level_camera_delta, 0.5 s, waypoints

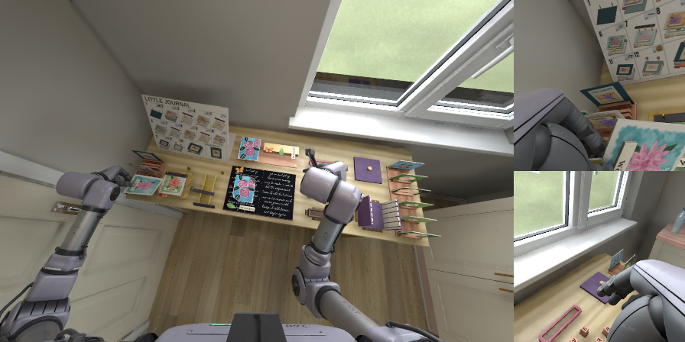R 234 571 237, -7 90 42, 98 0 17, 96, tips 15 -12 123, 26 105 124, 5 106 125, -16 106 122, -40 102 103. L -535 688 219, 5 99 -13, 40 -14 -90, 0, tips 15 -39 123, 21 -52 125, 5 -51 125, -12 -42 56, -28 -39 51. Base. Camera 1722, 0 93 37, 100 0 0

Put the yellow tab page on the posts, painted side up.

R500500500 L529519499492455456501t502481492i499512495m500507495r500501501l500500501 B500500500
